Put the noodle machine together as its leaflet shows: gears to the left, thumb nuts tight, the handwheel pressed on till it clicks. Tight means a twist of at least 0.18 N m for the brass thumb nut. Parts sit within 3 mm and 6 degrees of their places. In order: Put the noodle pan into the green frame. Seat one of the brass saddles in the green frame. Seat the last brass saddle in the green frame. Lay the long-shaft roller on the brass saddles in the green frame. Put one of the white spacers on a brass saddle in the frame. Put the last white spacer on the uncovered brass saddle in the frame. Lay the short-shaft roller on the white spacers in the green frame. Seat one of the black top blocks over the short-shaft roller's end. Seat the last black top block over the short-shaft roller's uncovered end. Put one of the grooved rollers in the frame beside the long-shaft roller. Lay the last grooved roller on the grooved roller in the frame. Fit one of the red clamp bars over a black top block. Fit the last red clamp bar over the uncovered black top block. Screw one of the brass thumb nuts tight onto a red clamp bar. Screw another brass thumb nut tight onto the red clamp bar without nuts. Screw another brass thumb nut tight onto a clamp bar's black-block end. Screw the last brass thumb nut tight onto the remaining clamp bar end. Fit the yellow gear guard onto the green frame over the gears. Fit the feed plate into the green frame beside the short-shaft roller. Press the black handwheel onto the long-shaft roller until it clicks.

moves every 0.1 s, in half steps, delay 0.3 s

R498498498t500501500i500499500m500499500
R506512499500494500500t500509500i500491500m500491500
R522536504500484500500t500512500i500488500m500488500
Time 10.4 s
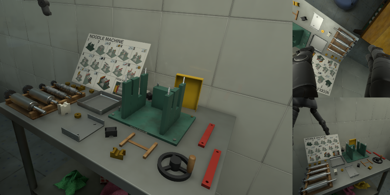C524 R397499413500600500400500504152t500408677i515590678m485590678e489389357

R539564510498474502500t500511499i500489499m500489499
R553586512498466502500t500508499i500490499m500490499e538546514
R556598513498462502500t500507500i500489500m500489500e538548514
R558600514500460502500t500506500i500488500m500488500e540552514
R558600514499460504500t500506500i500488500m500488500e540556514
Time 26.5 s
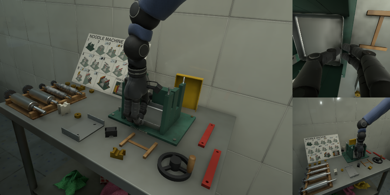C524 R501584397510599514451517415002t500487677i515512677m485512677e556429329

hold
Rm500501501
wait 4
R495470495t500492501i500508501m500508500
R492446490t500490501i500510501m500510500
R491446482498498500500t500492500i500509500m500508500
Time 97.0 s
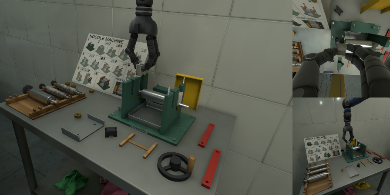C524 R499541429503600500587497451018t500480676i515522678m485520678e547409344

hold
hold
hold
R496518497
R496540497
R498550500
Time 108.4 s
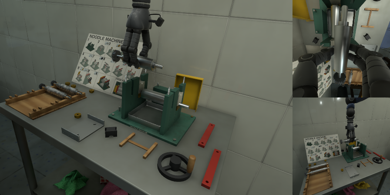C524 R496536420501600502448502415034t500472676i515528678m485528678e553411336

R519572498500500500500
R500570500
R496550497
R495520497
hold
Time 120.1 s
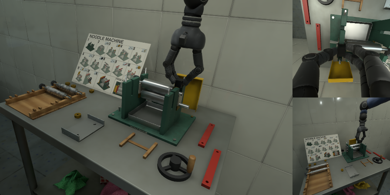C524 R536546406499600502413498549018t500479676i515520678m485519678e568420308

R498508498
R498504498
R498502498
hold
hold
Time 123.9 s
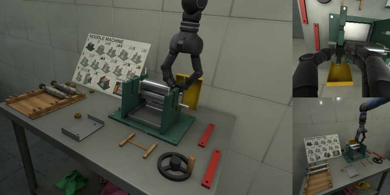C524 R535550406499600502413498549031t500472677i515526678m485526678e567421310

hold
R496498499
R496498499500500500500i500503501
hold
hold
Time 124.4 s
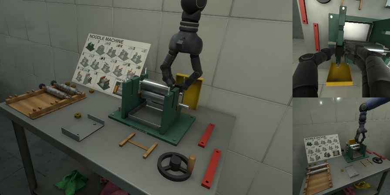C524 R535550407499600502413498549032t500472677i515526678m485527678e567421310

hold
R494498501
hold
R494498501i500504501
R494498501t500502500
R494498501
Rt500503499
hold
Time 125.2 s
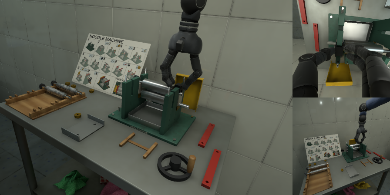C524 R534550407499600502413498549033t500471677i515526678m485527678e566421311

hold
R499496496t500497499i500509500m500506500
R505488493t500492499i500515500m500510500
R503466495500498500500t500490499
R498446498500492500500t500494500i500504499
R489454502500466500500t500498501i500498500
R478474510500440498500i500496500
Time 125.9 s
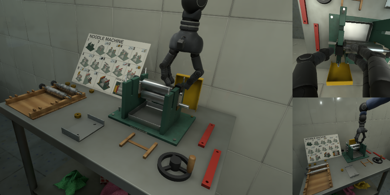C524 R535548406499600502413498548047t500466676i515537678m485533678e567421310

R473492513498424498500e487494534
R473500515498420498500e483492533
R473500515500418498500e487494532
R473500513500416500500e486492532
R474504509500416500500e487500526
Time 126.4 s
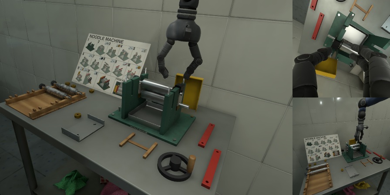C524 R531541408499600501401499511053t500462677i515537678m485537678e566417312

R473500513500416500500e484494529
R473508511500422498500e484500531
R477512512500432498500e484502527
R484526507500458500500
R494536501500484500500
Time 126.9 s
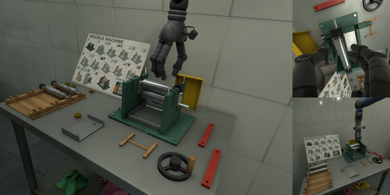C524 R524543413499600500428499431052t500462677i515537678m485537678e563415319

R498524498
hold
hold
hold
R496512497
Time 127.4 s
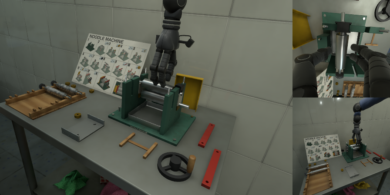C524 R522550414500600499449499414052t500462677i515537678m485537678e560417324

R496530497
R496534497
R498528498502502500500
R499512496
hold
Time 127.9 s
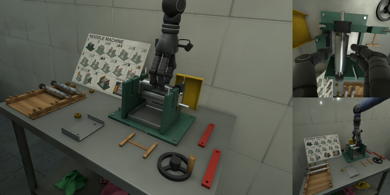C524 R522554414500600499448499414052t500462677i515537678m485537678e560419325

R496496497
hold
hold
hold
Rt500509500i500492500m500492500
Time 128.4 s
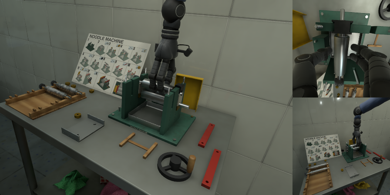C524 R522557414500600500448500415052t500462677i515537678m485537678e560420325

Rt500512500i500488500m500488500
Rt500512500i500488500m500488500
Rt500502499i500499499m500499499
Rt500507497i500496498m500496498
Rt500514495i500492497m500492497
Rt500516495i500489497m500490497
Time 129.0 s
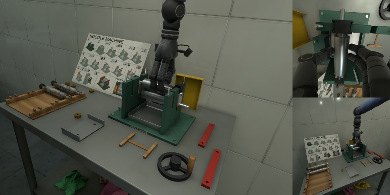C524 R522557414500600500448500415038t500469678i515529679m485529679e560420325

Rt500516495i500488497m500488497
hold
Ri500488497
Rt500516495
hold
hold
R496494499
R494494499
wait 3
R494496501
hold
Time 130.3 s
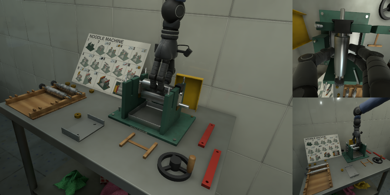C524 R522557414500600500448500415036t500470676i515529678m485529678e559421325

R492494500
hold
hold
hold
hold
R498496498
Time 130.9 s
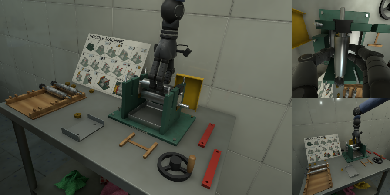C524 R521557415500600500448500415036t500470676i515529678m485529678e559421326

R501496496
R501494496
R503496495
R503496495
hold
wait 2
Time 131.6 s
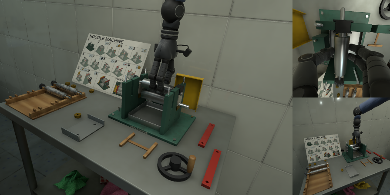C524 R521557414500600500448500415036t500470676i515529678m485529678e559421325

Rt500509497i500493498m500493498
Rt500501500i500499500m500499500
R501494496t500499500i500501500m500501500
Rt500498500i500503500m500503500
Rt500497500i500504500m500504500
Rt500494500i500506500m500506500
Rm500504500
Ri500503500
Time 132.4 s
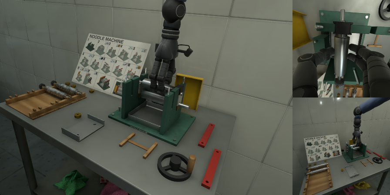C524 R522557414500600500448500415040t500468677i515530678m485530678e560421325

Rm500501500
hold
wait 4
R498470498
R498446500e503476496
R495438505
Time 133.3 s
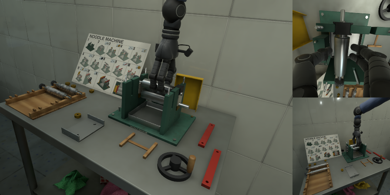C524 R522557414500600500448500415052t500462677i515536678m485536678e560421325

R492444519500502502500
R491460545501506504500
R487470575503510505500
R485476597505514507500
R482474611504514509500e453500570
